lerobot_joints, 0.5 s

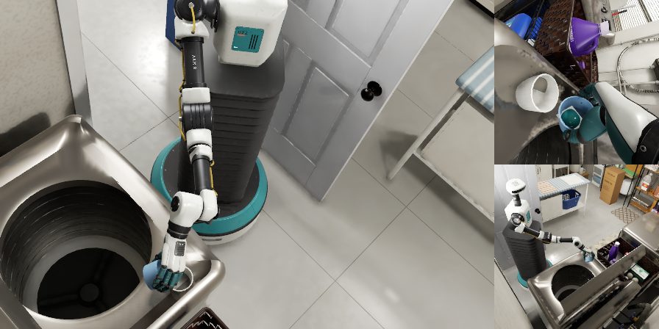R joints 52 -8 42 -30 -45 -14, 742 -210 91, 25 -52 -82, 94 33 9, 69, tips 15 6 125, 21 90 125, 4 89 125, -13 84 122, -27 86 109. Torso joints 407. Camera 1256 -222 1641, -50 15 -86, 0 99 17
{"j1.pos": 52.2, "j2.pos": -8.4, "j3.pos": 41.8, "j4.pos": -30.2, "j5.pos": -45.4, "j6.pos": -13.8, "grip.pos": 72, "thumb_x.pos": 15.1, "thumb_y.pos": 5.7, "thumb_z.pos": 124.5, "index_x.pos": 20.7, "index_y.pos": 89.8, "index_z.pos": 125.4, "middle_x.pos": 3.9, "middle_y.pos": 89.1, "middle_z.pos": 125.2, "ring_x.pos": -12.7, "ring_y.pos": 84.0, "ring_z.pos": 121.9, "little_x.pos": -27.5, "little_y.pos": 86.4, "little_z.pos": 109.0, "t1.pos": 407.2}

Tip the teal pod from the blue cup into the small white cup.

{"j1.pos": 47.9, "j2.pos": -9.8, "j3.pos": 42.8, "j4.pos": -35.5, "j5.pos": -34.1, "j6.pos": -28.8, "grip.pos": 56, "thumb_x.pos": 16.1, "thumb_y.pos": 30.7, "thumb_z.pos": 121.8, "index_x.pos": 20.3, "index_y.pos": 77.5, "index_z.pos": 125.5, "middle_x.pos": 4.1, "middle_y.pos": 79.1, "middle_z.pos": 124.2, "ring_x.pos": -12.5, "ring_y.pos": 81.8, "ring_z.pos": 121.8, "little_x.pos": -27.5, "little_y.pos": 87.3, "little_z.pos": 109.0, "t1.pos": 407.2}
